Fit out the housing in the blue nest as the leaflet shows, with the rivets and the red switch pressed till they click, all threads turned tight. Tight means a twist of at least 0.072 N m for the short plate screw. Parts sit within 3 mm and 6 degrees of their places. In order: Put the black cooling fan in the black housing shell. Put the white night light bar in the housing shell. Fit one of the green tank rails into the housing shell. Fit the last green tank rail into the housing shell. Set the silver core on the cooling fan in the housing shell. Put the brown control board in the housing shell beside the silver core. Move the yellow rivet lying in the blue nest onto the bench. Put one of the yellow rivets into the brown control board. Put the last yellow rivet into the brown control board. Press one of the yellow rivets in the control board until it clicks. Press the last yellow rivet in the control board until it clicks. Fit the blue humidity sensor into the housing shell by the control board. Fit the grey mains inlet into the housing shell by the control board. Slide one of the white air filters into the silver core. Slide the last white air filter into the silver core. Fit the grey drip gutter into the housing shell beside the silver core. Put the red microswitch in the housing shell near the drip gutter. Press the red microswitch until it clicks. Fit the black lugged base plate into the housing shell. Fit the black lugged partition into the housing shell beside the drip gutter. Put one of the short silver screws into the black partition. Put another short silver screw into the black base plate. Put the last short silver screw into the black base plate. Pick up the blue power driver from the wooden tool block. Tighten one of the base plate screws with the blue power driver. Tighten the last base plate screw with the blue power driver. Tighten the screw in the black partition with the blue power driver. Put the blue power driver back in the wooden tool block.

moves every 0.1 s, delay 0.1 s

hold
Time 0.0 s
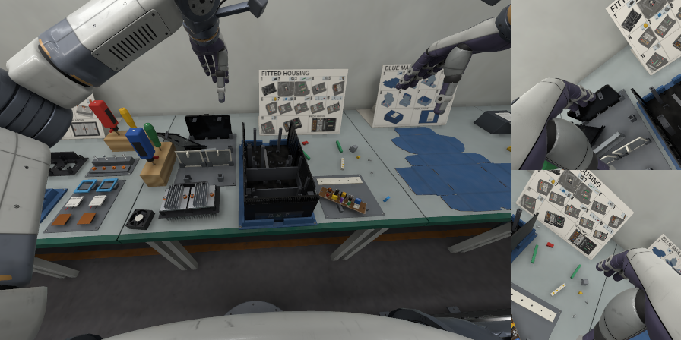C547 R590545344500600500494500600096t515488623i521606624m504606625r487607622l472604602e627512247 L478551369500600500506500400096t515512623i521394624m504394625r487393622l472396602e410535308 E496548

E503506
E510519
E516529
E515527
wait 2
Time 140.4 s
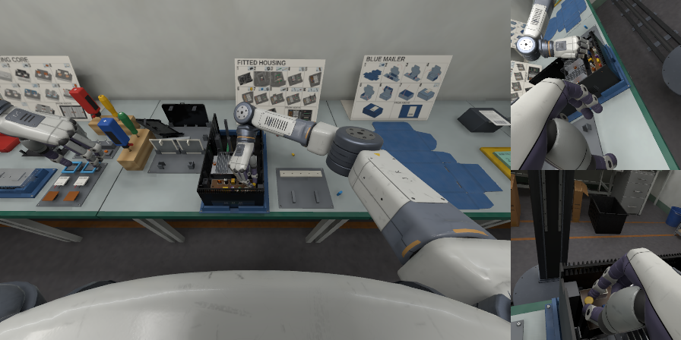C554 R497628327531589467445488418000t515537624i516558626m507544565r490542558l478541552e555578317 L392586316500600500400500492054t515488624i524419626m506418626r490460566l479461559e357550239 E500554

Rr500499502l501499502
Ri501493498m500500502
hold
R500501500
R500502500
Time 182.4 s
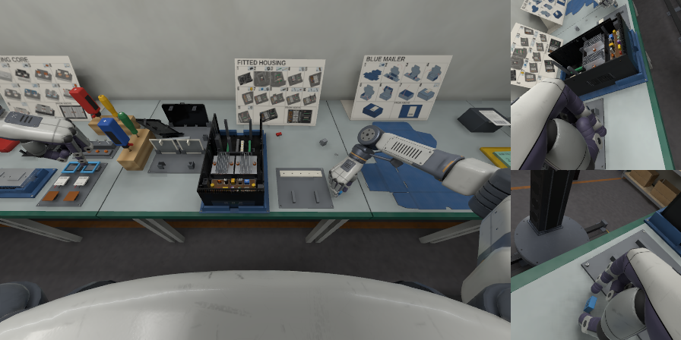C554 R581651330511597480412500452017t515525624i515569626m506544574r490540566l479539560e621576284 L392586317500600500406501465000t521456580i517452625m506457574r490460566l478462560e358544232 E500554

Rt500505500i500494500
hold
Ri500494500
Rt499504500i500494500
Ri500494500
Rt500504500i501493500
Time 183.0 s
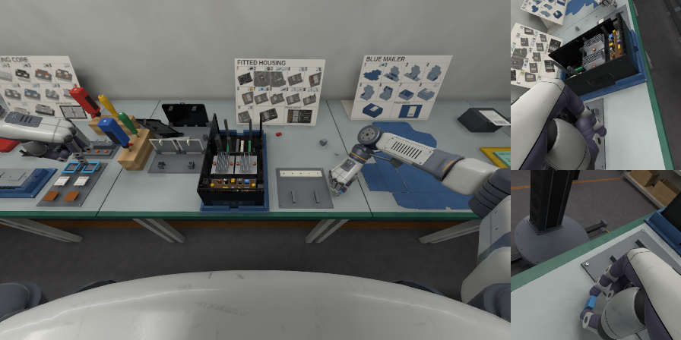C554 R581651330511597480412500452008t515530624i515562626m506544574r490540566l479539560e621576284 L392586317500600500406501465000t521456580i517452625m506457574r490460566l478462560e358544232 E500554

Rt501500500i500497499
Rt501505499i501494498m500500499r500500499l500500499
Rt501510497i502491496m500500497r500500497l500500497
Rt501513496i502489496l501500497
Rm500500497r500500497
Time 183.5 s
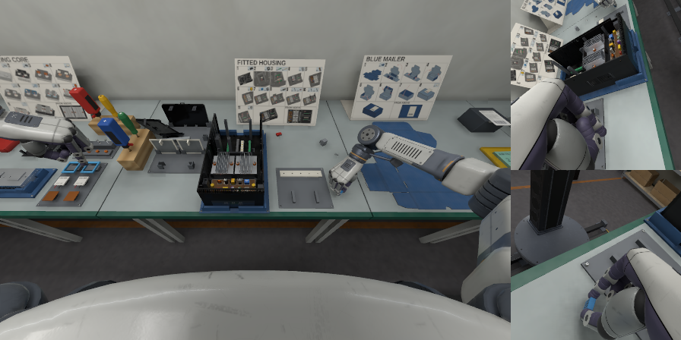C554 R581651330511597480412500452005t515531624i516558625m506544573r490540565l478539558e621576284 L392586317500600500406501465000t521456580i517452625m506457574r490460566l478462560e358544232 E500554

R500496500m500500497r500500497l501501498
R500492500i502488496m500500497l501500498
R500485500m500500497r500500497l500500498
R500480500m500500497r500500497l500500498
R500477500e506487496
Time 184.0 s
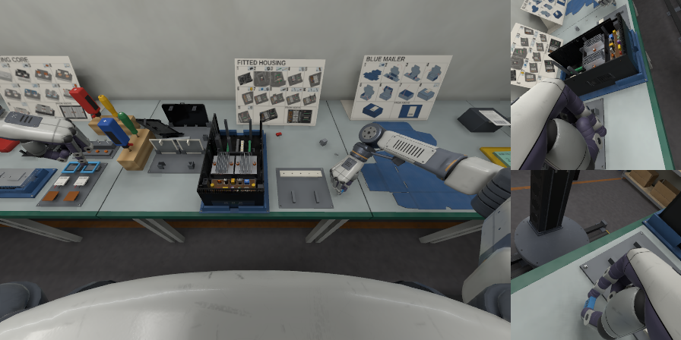C554 R581648330511597480412501452004t515532624i516558626m506544569r490540561l479540555e621574284 L392586317500600500406501465000t521456580i517452625m506457574r490460566l478462560e358544232 E500554

R500478500m500500497r500501498l500501498
R499486500
R500494500m500500497r500501498l500501498
hold
hold
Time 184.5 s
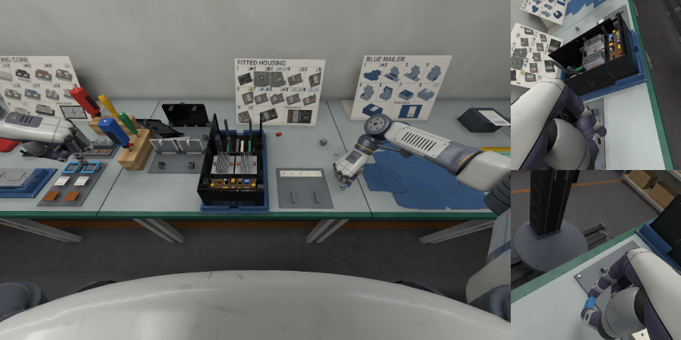C554 R581640330511597480412501452004t515532624i517558626m506544564r490541557l478541552e623571283 L392586317500600500406501465000t521456580i517452625m506457574r490460566l478462560e358544232 E500554

Rm500501499r499502499l500501499
R500493500
R500481500
R500465500
R499452500500501500500
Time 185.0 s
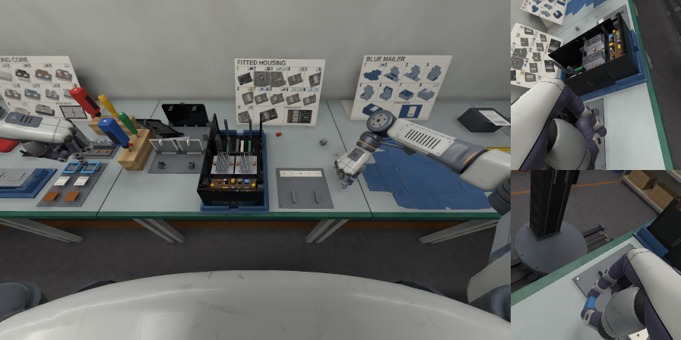C554 R581637330511597480412500452005t515532624i517558626m506545563r490543556l478542550e624569282 L392586317500600500406501465000t521456580i517452625m506457574r490460566l478462560e358544232 E500554

R492445500500504500500
R482448500499509500500e505481497
R471459499499514499500
R463475499498518498500
R459489499498520498500
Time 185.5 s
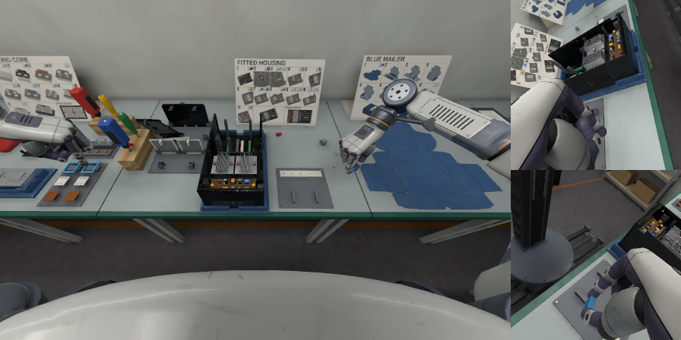C554 R573612330510597479406502465005t515532624i517558626m506545563r490543556l478542550e627561281 L392586317500600500406501465000t521456580i517452625m506457574r490460566l478462560e358544232 E500554

R458497500499521499500
R459500500499521499500
R459501500499521499500
R458500500499521499500e497498505
R457500500499521499500e496496507
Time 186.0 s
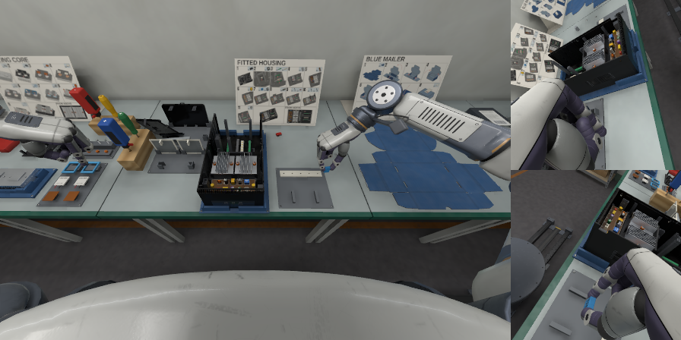C554 R552610330504596474400504500005t515532624i517558626m506545563r490543556l478542550e625562282 L392586317500600500406501465000t521456580i517452625m506457574r490460566l478462560e358544232 E500554

R458500499499521500500
R459501499499521500500
R459500499499521500500
R458500500499521499500
R458499500498521499500
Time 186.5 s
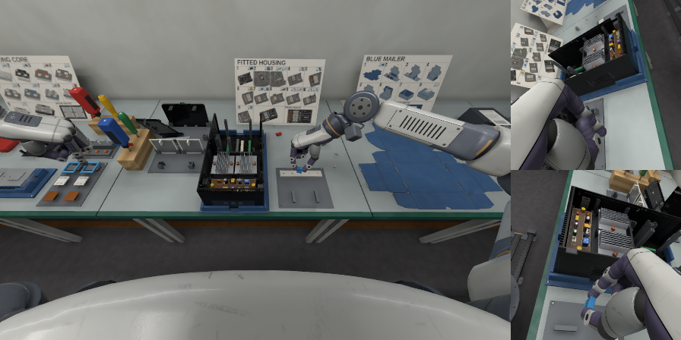C554 R531610329495596471406506535005t515532624i517558626m506545563r490543556l478542550e622561287 L392586317500600500406500465000t521456580i517452625m506457574r490460566l478462560e358544232 E500554

R458499500498521500500t502512497i501489496
R459500499498521500500e482494520
R459500498499521500500
R459500499499521500500
R458500499498522500500
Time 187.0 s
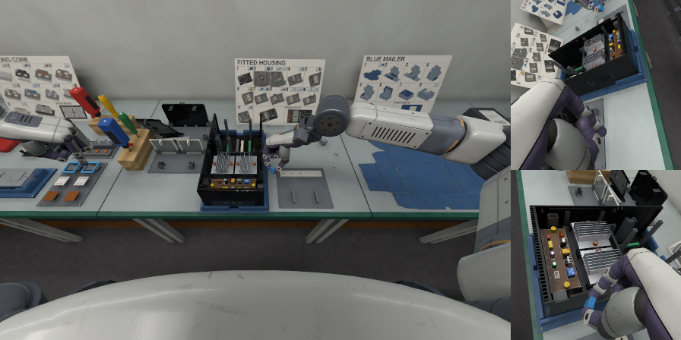C554 R510610329486595472425508565005t516532624i516558625m507545563r490543556l478542550e614559297 L392586317500600500406500465000t521456580i517452625m506457574r490460566l478462560e358544232 E500554

R458500499498521500500
R458500499498521500500
R458500499498522501500
R458500499498522501500e459503523
R459500498498521501500
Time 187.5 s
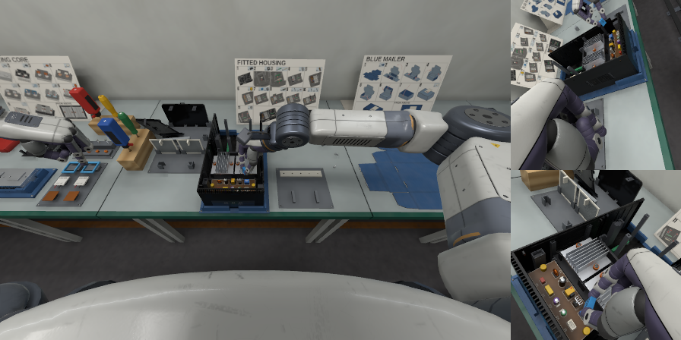C554 R489610329476594475453511587005t516532624i516558625m507545563r490543556l478542550e598560309 L392586317500600500406500465000t521456580i517452625m506457574r490460566l478462560e358544232 E500554

R458500498498521500500
R458500498498521501500
R458500499498521501500
R460503499498520501500e447504510
R462507498499520501500
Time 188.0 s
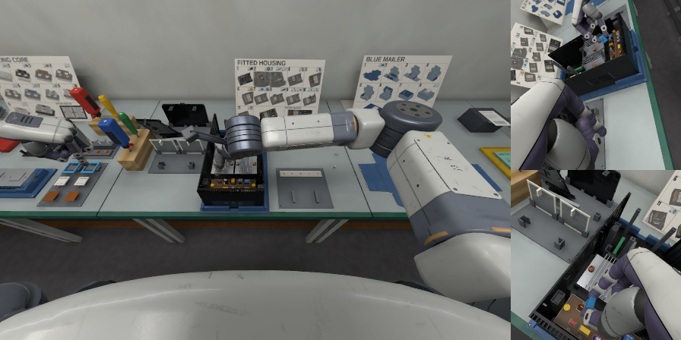C554 R470610328468593481483514597005t516532624i516558625m507545563r490543556l478542550e573563318 L392587317500600500406500465000t521456580i517452625m506457574r490460566l478462560e358544232 E500554

R471514499499515500500
R484522499499508500500
R495520500
R501512500
R501503500
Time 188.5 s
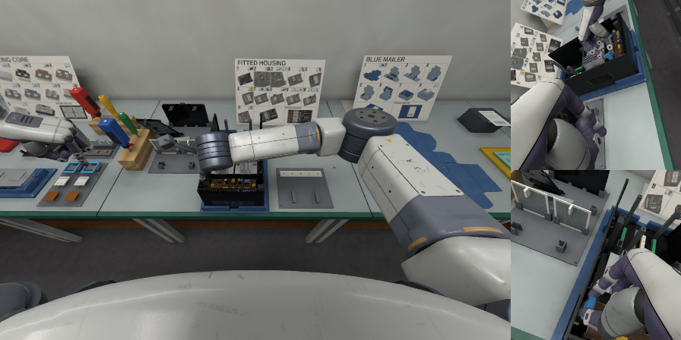C554 R458618328464592486503516599005t516532624i516558625m507545563r490543556l478542550e557568319 L392587317500600500406501466000t521456580i517452625m506457574r490460566l478462560e358544232 E500554

hold
R499499500501500500500
R500500500
hold
hold
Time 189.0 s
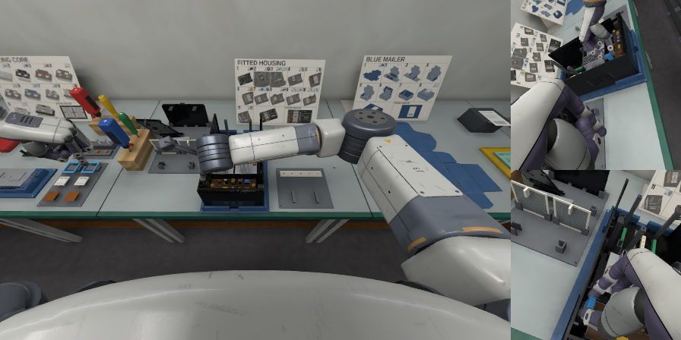C554 R458618328464593487503515599005t516532624i516558625m507545563r490543556l478542550e557569319 L392587317500600500406501465000t521456580i517452625m506457574r490460566l478462560e358544232 E500554

R500501499498499500500
R500503498497498499500
R500504499
R500505499
R500505500
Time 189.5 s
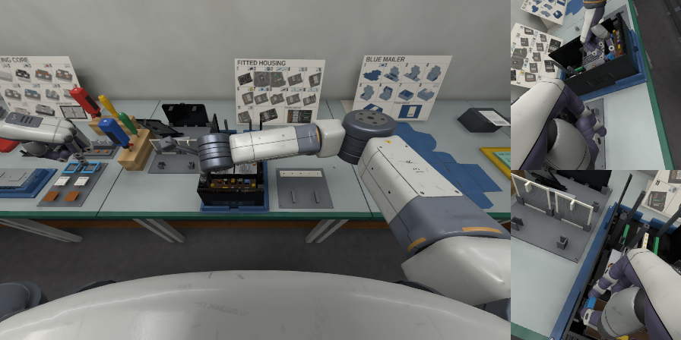C554 R458619328465592484501517598005t516532624i516558625m507545563r490543556l478542550e558569319 L392587317500600500406501465000t521456580i517452625m506457574r490460566l478462560e358544232 E500554

hold
R500502500
hold
R501502501t500512496
R501501502
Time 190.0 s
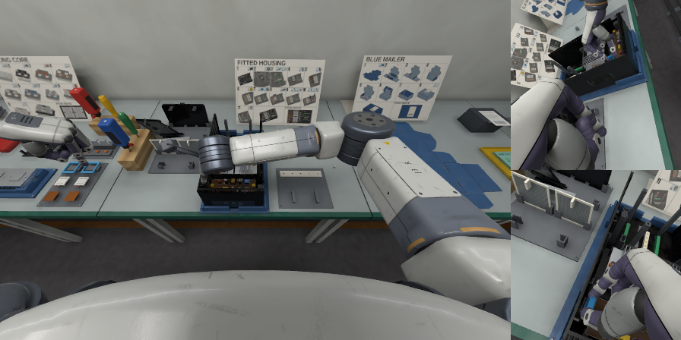C554 R458621328465592484501518598005t516532624i516558625m507545563r490543556l478542550e558570319 L392587317500600500406501465000t521456580i517452625m506457574r490460566l478462560e358544232 E500554

R502501503
hold
R501500501502500498500
R499500500505500496500
R498500499507500495500e488491502
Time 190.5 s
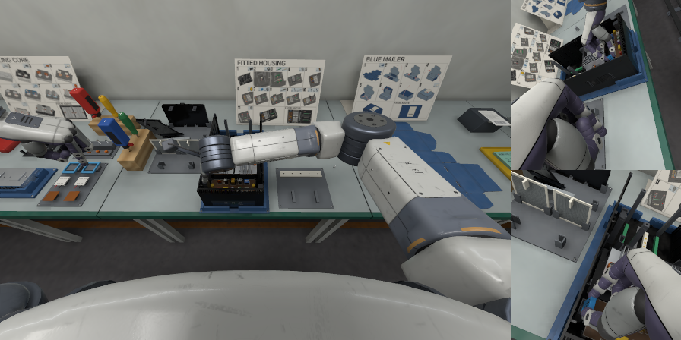C554 R458621328467593485502516599004t515532624i516558625m507545563r490543556l478542550e558570319 L392587317500600500406501465000t521456580i517452625m506457574r490460566l478462560e358544232 E500554

R498501498507500495500
R499501498506500495500
R499501499506500495500
R498500499507500495500
R498501499506500495500
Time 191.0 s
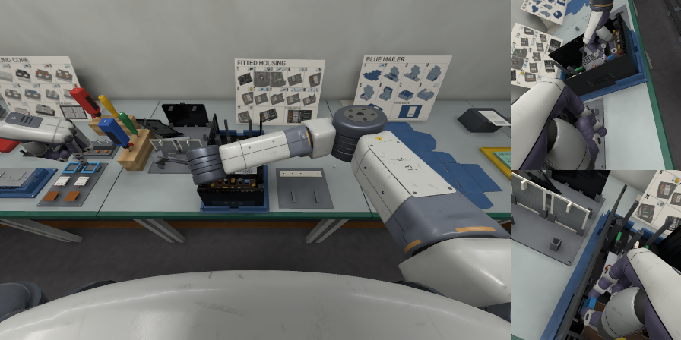C554 R458621328475597496502505600005t515532624i516558625m507545563r490543556l478542550e552567320 L392586317500600500406501465000t521456580i517452625m506457574r490460566l478462560e358544232 E500554

R499502499504500497500
R499504499
R499505499
R499505500
hold
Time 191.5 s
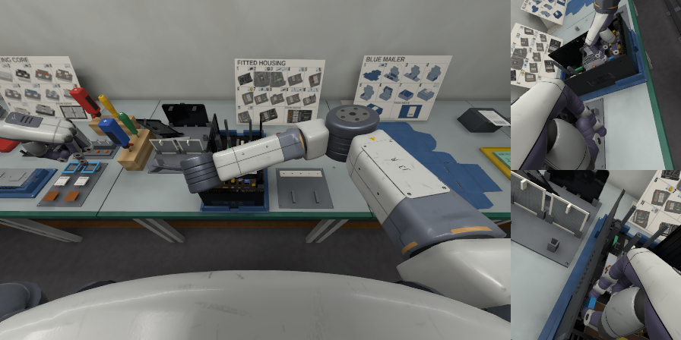C554 R457623327478598501502500600004t515532624i516558625m507545563r490543556l478542550e548566320 L392587317500600500406501465000t521456580i517452625m506457574r490460566l478462560e358544232 E500554

R500501500
hold
hold
R500497500
R500493500
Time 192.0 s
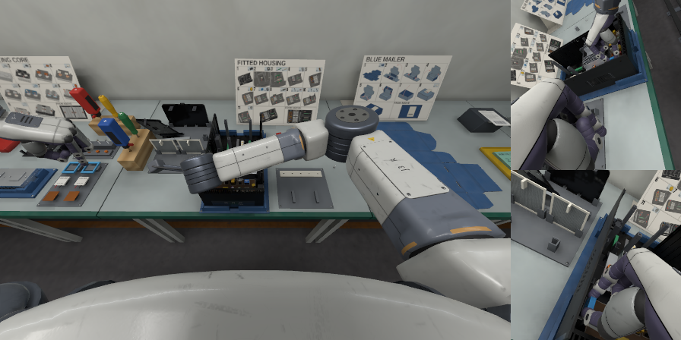C554 R457623327478598501502500600005t515532624i516558625m507545563r490543556l478542550e548567319 L392587317500600500406501465000t521456580i517452625m506457574r490460566l478462560e358544232 E500554

R500490500
R500490500
hold
hold
R500500500
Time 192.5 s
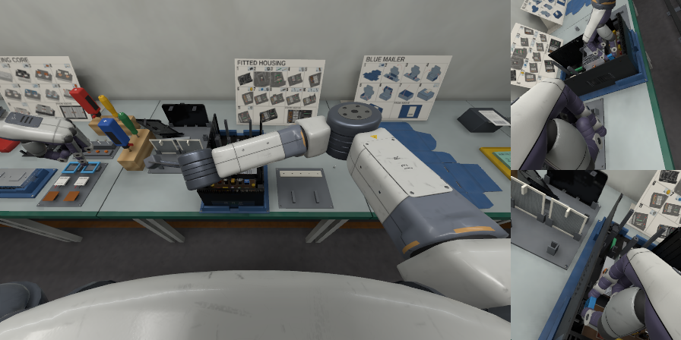C554 R457619327478598501502500600004t515532624i516558625m507545563r490543556l478542550e549565320 L392587317500600500406501465000t521456580i517452625m506457574r490460566l478462560e358544232 E500554

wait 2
R501500500499501504500
R502500501497501507500e512504500
R503500501496501509500
R502499500496500509500
R501500500496500509500
R501500501496501509500
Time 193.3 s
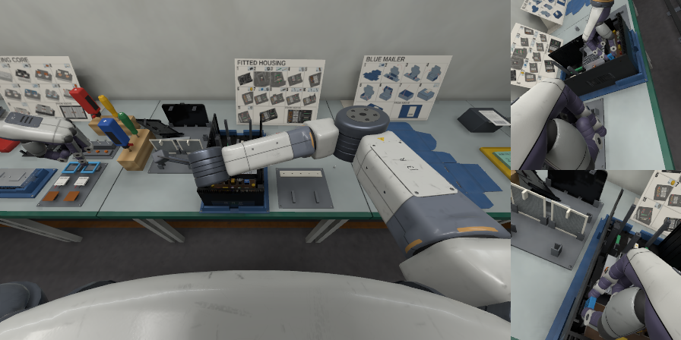C554 R458619327468595497503505600004t515532624i516558625m507545563r490543556l478542550e554567319 L392586317500600500406501465000t521456580i517452625m506457574r490460566l478462560e358544232 E500554

R501501501495501510500
R502500501495501510500
R502500501496501509500
R502500500496501509500e515507497
R501500500496501509500t502512497i502489497
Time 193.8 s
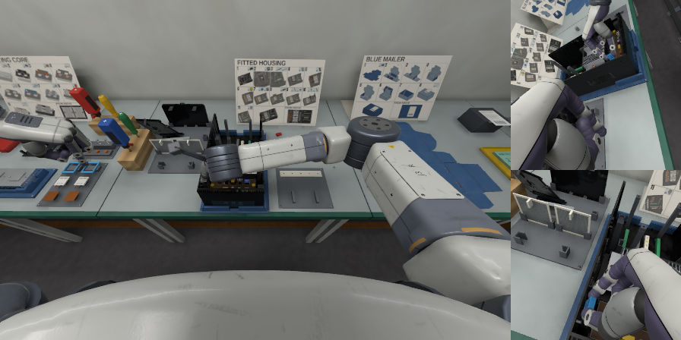C554 R458619327453588491504512599004t515532624i516558625m507545563r490543556l478542550e562573318 L392586317501600500406501465000t521456580i517452625m506457574r490460566l478462560e358544232 E500554

R501501500496500509500
R501503501497500506500
R501505501
R500505500
hold
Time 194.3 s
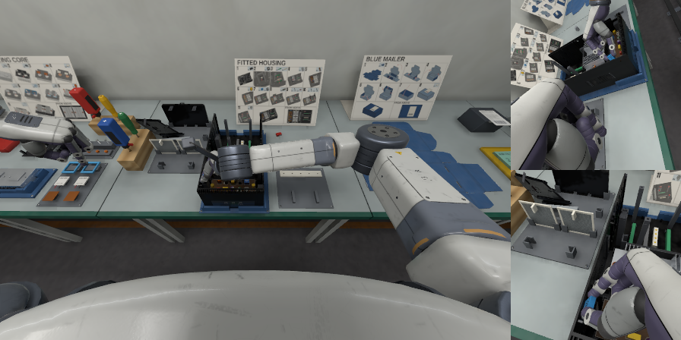C554 R458620327443581486502518598004t515533624i516559626m507545563r490543556l478542550e567576316 L392586317500600500406501465000t521456580i517452625m506457574r490460566l478462560e357544232 E500554

R500502500
R500502501
R501502502
R501501502
R502500502
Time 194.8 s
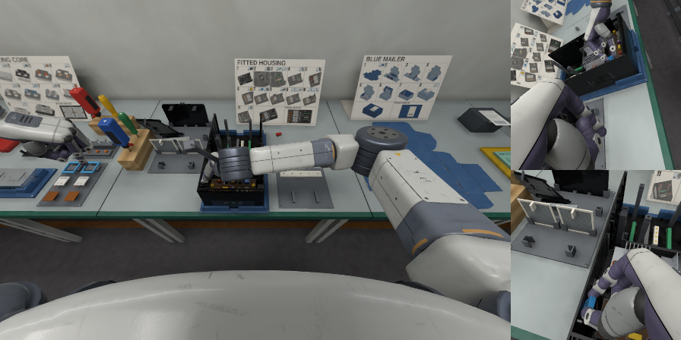C554 R458621328443581486502518598004t515533624i516559626m507545563r490543556l478542550e568577316 L392586317500600500406501465000t521456580i517452625m506457574r490460566l478462560e358544232 E500554

R501500502501500500500
R500500501503500498500
R499500499505500496500
R498500499506500495500
R498500498506500495500
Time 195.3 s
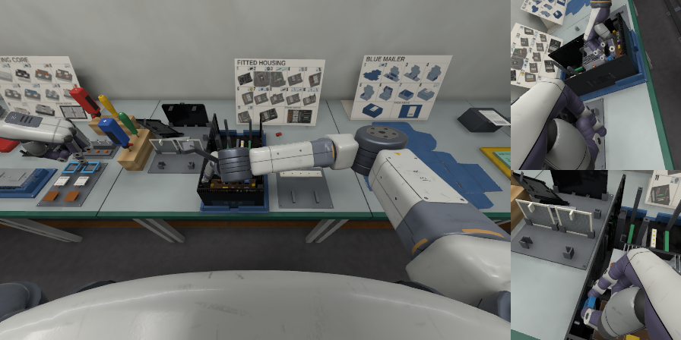C554 R458621328445583489503515599004t516533624i516559626m507545563r490543556l478542550e567577316 L392586317500600500406501465000t521456580i517452625m506457574r490460566l478462560e357544232 E500554

R498501498506500495500
R498501498506500495500
R498501498507500495500e488493503
R498502498506500495500
R498503499504500496500
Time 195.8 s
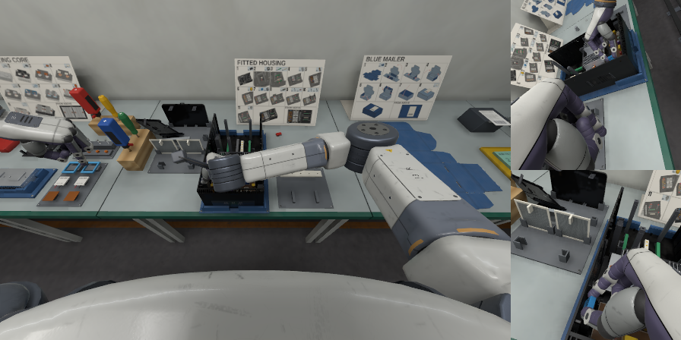C554 R458621328453588498503504600004t516533624i516559626m507545563r490543556l478542550e562574318 L392586317500600500406500465000t521456580i517452625m506457574r490460566l478462560e357544232 E500554

R498505499
R499506499
R499507499
hold
hold
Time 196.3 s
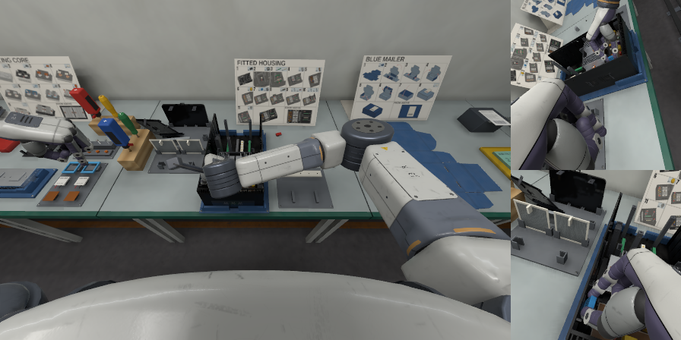C554 R457622327455589502504499600004t516533624i516559626m507545563r490543556l478542550e559574318 L392586317500600500406500465000t521456580i517452625m506457574r490460566l478462560e357544232 E500554

hold
R499504500
hold
R499503500
R499500500
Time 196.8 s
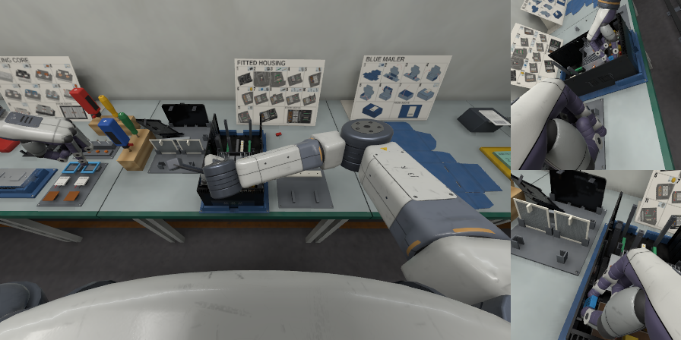C554 R457622327455590502504499600004t516533624i516559626m507545563r490543556l478542550e559574318 L392586317500600500406500465000t521456580i517452625m506457574r490460566l478462560e357544232 E500554

R500497500500500500500
R500495500
R500494500
hold
hold
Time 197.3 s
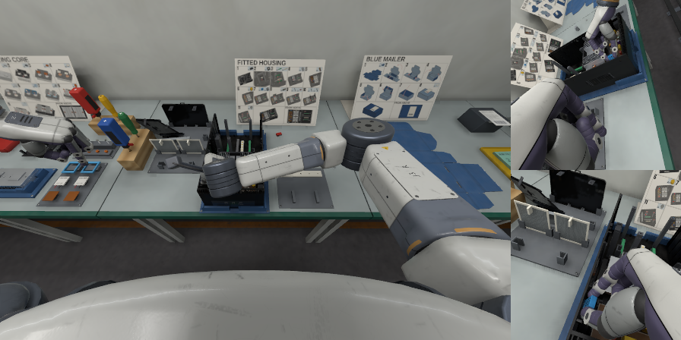C554 R458620327456590502504499600004t516533624i516559626m507545563r490543556l478542550e560573318 L392586317500600500406501465000t521456580i517452625m506457574r490460566l478462560e358544232 E500554

hold
R500500500498500502500
R501500501496500504500
R501500501494500505500
R501500501494500505500t501510497i502487496
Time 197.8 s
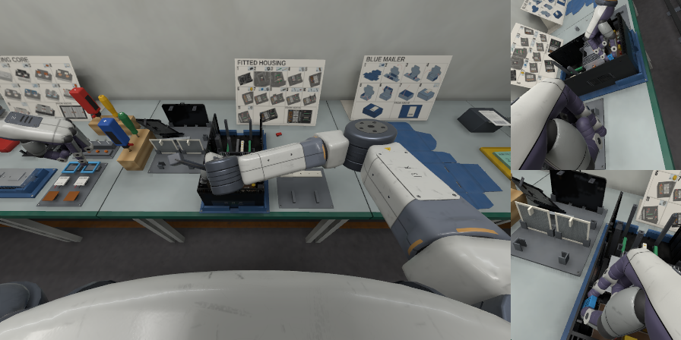C554 R458620327453588499504503600004t516533624i516559626m507545563r490543556l478542550e561574318 L392586317501600500406501465000t521456580i517452625m506457574r490460566l478462560e358544232 E500554

R501500501494500505500
R501500502494500505500
R500500502494500505500
R500501501494500505500e508500499
R501502501496500503500
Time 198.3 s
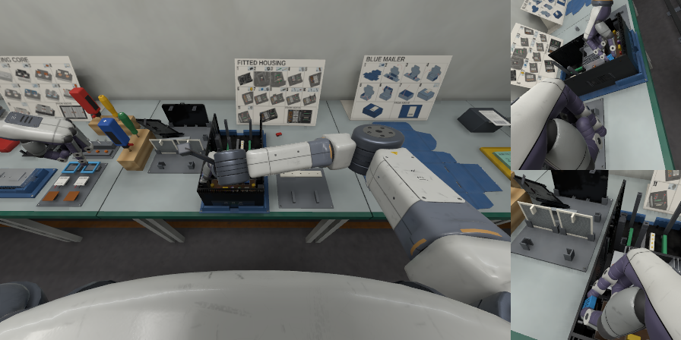C554 R457620328445583490503514599004t516532624i517558626m507545563r490543556l478542550e566576317 L392586317500600500406501465000t521456580i517452625m506457574r490460566l478462560e358544232 E500554

R501504500
R500505500
R500504500
R500502501
R500502500
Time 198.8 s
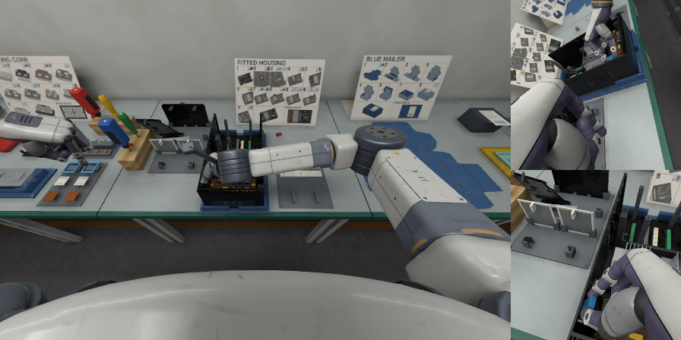C554 R458621327444582488503516599004t516532624i517558626m507545563r490543556l478542550e567577316 L392586317500600500406501465000t521456580i517452625m506457574r490460566l478462560e358544232 E500554

R501501501
R501501502
R501501503
R501501503
R500501501502500498500
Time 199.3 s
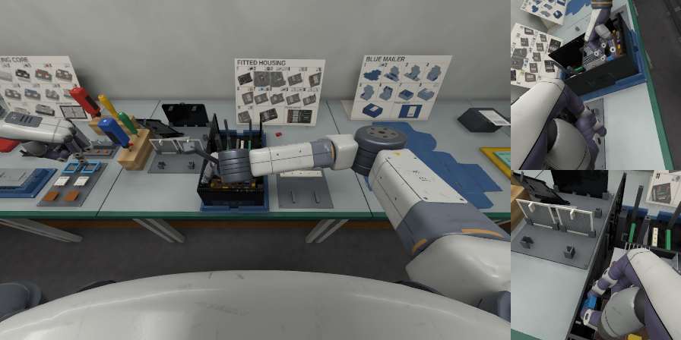C554 R458622328444582488503516599005t516532624i517558626m507545563r490543556l478542550e567577316 L392586317500600500406501465000t521456580i517452625m506457574r490460566l478462560e358544232 E500554

R499501500505500496500
R498501499506500495500
R498501498506500495500i501490496
R498501498506500495500
R498501498507500495500
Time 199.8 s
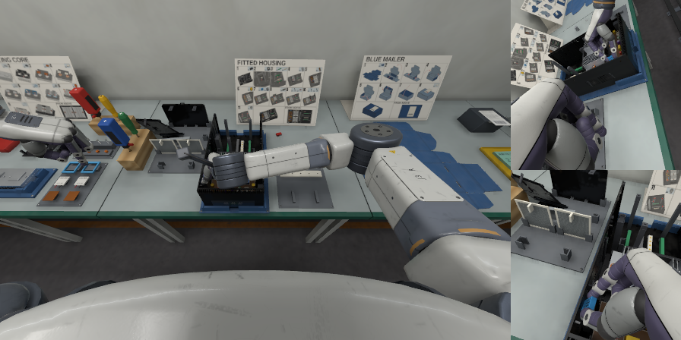C554 R458622328449586494503509600005t516531624i517557626m507545563r490543556l478542550e564576317 L392586317500600500406501465000t521456580i517452625m506457574r490460566l478462560e358544232 E500554

R498501499507500495500
R498502499506500495500
R498503499
R498505499
R499507499
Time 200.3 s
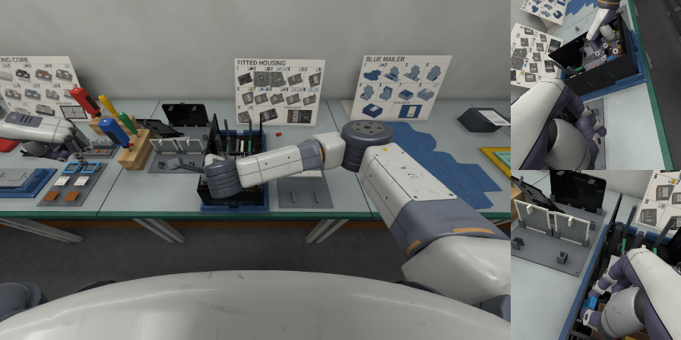C554 R457622328455589503503499600005t516531624i516557626m507545563r490543556l478542550e560574318 L392586317500600500406501465000t521456580i517452625m506457574r490460566l478462560e358544232 E500554

R499508499500500499500
hold
hold
hold
hold
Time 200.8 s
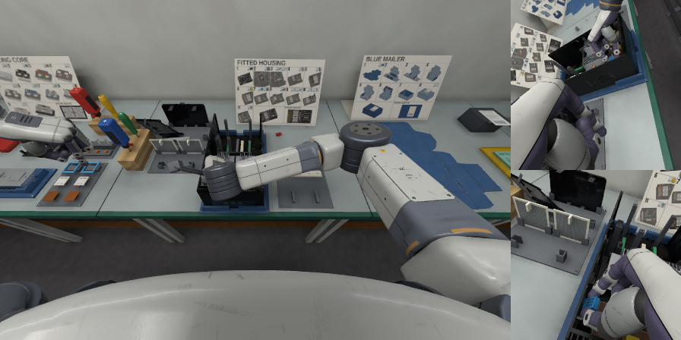C554 R457624327456590503504498600005t516532624i516557626m507545563r490543556l478542550e559575318 L392586317500600500406501465000t521456580i517452625m506457574r490460566l478462560e357544232 E500554

R499499500
R499496500
R499494500
R500493500
Rt501512496
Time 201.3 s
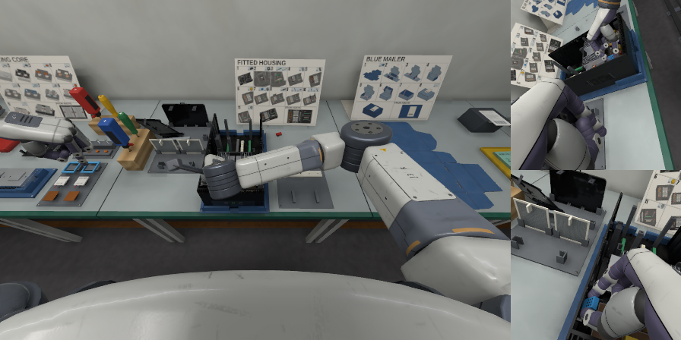C554 R457622327456590503503499600005t516532624i516558626m507545563r490543556l478542550e559575318 L392586317500600500406501465000t521456580i517452625m506457574r490460566l478462560e358544232 E500554

R501497500
hold
R500500500
hold
hold
R499499500498500495500e493490503
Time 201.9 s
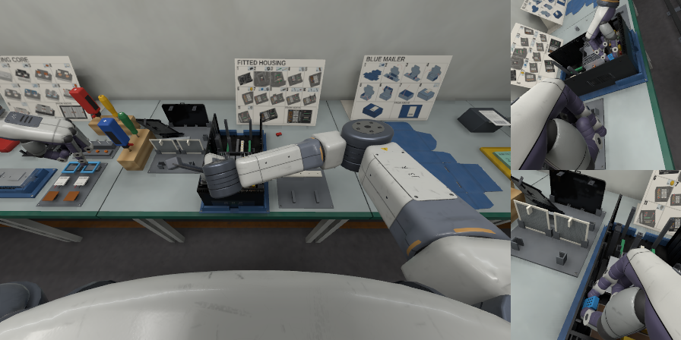C554 R458621327456590503503499600005t516532624i516558626m507545563r490543556l478542550e560574318 L392586317500600500406501465000t521456580i517452625m506457574r490460566l478462560e358544232 E500554

R498498501496499489500
R496497501495499485500
R496498501494498485500
R497497501494498485500
R498497501494498485500e479492500
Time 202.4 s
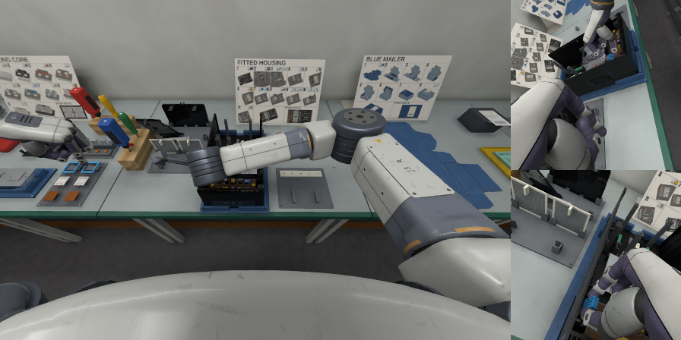C554 R457620327474597495502506600005t516532624i516558626m507545563r490543556l478542550e553568319 L392586317500600500406501465000t521456580i517452625m506457574r490460566l478462560e358544232 E500554

R498497500495499485500e478500498
R497498500495499487500
R498499500497499491500
hold
hold
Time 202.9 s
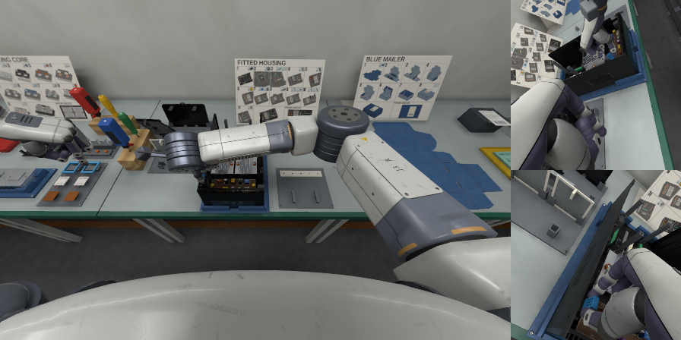C554 R457619327495599487502513599005t516532624i516558626m507545563r490543556l478542550e543566319 L392586317500600500406501465000t521456580i517452625m506457574r490460566l478462560e358544232 E500554

hold
hold
R500501501
R500503501
R500505501499500500500t500511497
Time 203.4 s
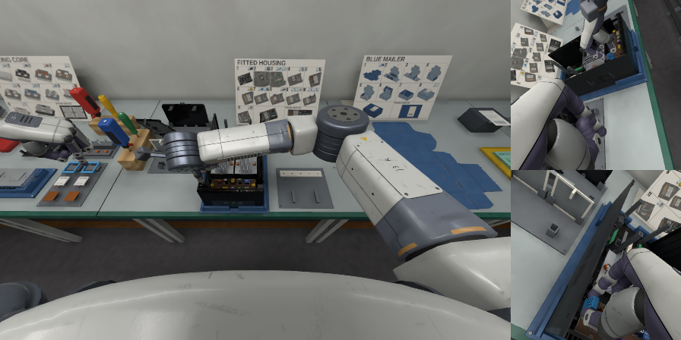C554 R457620327495599487502513599005t516532624i516558626m507545563r490543556l478542550e542566319 L392586317500600500406501465000t521456580i517452625m506457574r490460566l478462560e358544232 E500554

R500505500
R500504500
R500503500
R500502500
R500502500
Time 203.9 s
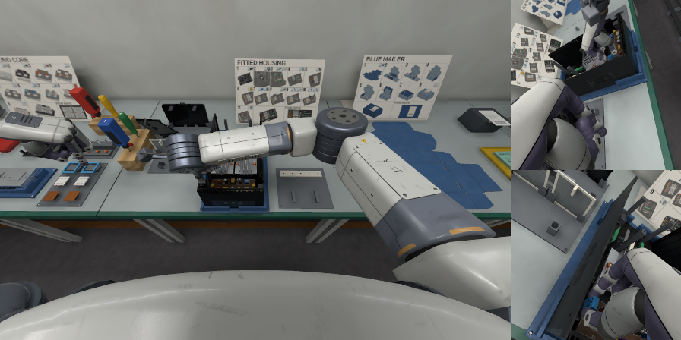C554 R457622328495599486502514599005t515532624i516558626m507545563r490543556l478542550e542567319 L392586317500600500406501465000t521456580i517452625m506457574r490460566l478462560e358544232 E500554

R500501501
R501501502
R502500503
R502500503501500500500
R500500501503500498500
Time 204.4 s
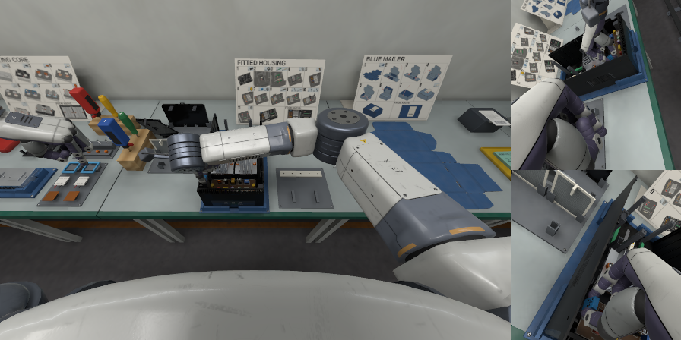C554 R458622328495599486502514599005t515532624i516558626m507545563r490543556l478542550e543568319 L392586317500600500406501465000t521456580i517452625m506457574r490460566l478462560e358544232 E500554

R499501500505500496500
R498501499506500495500e489500498
R499501499506500495500
R499502499506500495500e489505497
R499502499507500495500e488508496
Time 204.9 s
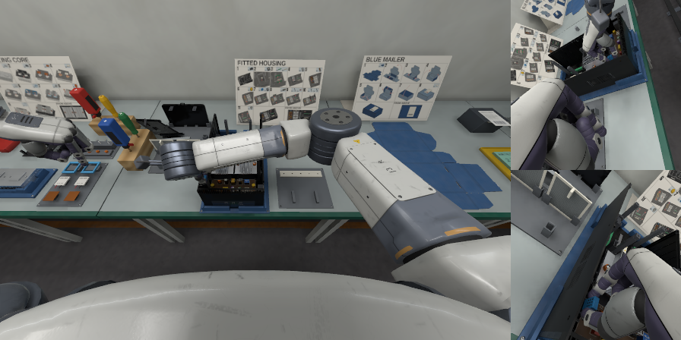C554 R457622328501600495502505600005t515531624i516557626m507545563r490543556l478542550e539567318 L392587317500600500406501465000t521456580i517452625m506457574r490460566l478462560e358544232 E500554

R498502498507500495500
R498502499506500495500e489507496
R499503499e493510496
Re497512497
R500503500
